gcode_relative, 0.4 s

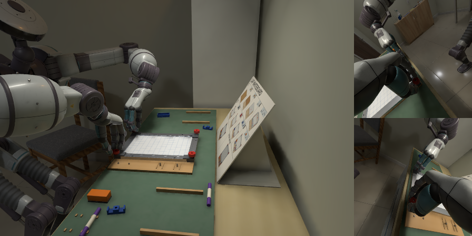R 558 -129 845, 0 2 -100, 21 98 2, 23, tips 22 38 153, 33 79 154, 9 84 156. L 576 87 847, 0 -2 -100, 21 98 -2, 23, tips 21 -38 153, 34 -83 156, 9 -79 155. Base. Camera 933 -871 1242, -16 93 -34, 99 16 -4

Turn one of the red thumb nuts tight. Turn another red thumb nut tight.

T1 G91 G1 X23.0 Y-2.9 Z-0.3 A0.0 B0.0 C0.0 S20.3
T1 M100 (middle) -1.0 -2.7 -0.6
T2 G91 G1 X-22.7 Y3.2 Z-0.7 A0.0 B0.0 C0.0 S20.5
T2 M100 (index) -0.8 1.6 -0.2
